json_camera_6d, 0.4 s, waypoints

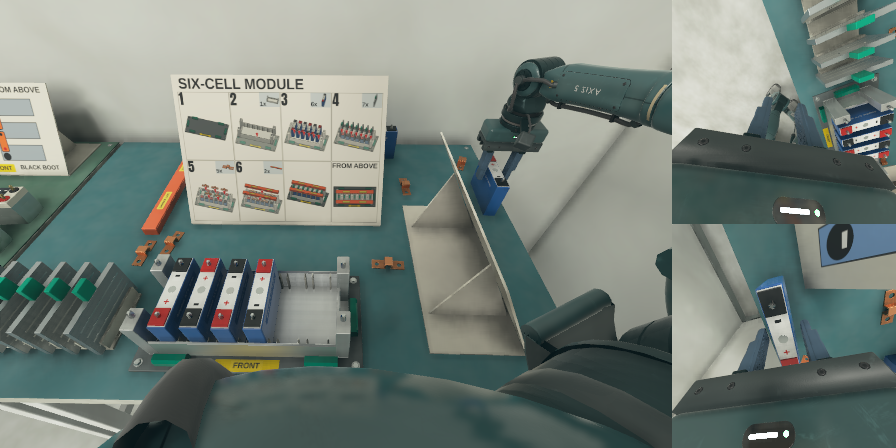R 355 -114 674, 0 68 73, -100 -4 4, 45. L -405 144 291, 0 68 74, 59 -59 54, 33. Base. Head -24 47. Camera 491, 0 -68 -73
{"right": {"position": [0.355, -0.114, 0.674], "rotation": [-0.062, 0.733, -0.677, -0.998, -0.043, 0.045], "gripper": 0.045}, "left": {"position": [-0.405, 0.144, 0.291], "rotation": [-0.804, -0.438, 0.401, 0.594, -0.592, 0.544], "gripper": 0.033}, "base": [0.000, 0.000, 0.000], "head": [-0.412, 0.822]}

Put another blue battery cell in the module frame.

{"right": {"position": [0.355, -0.114, 0.673], "rotation": [-0.053, 0.734, -0.677, -0.999, -0.037, 0.039], "gripper": 0.003}, "left": {"position": [-0.405, 0.144, 0.291], "rotation": [-0.804, -0.438, 0.401, 0.594, -0.592, 0.544], "gripper": 0.033}, "base": [0.000, 0.000, 0.001], "head": [-0.410, 0.822]}
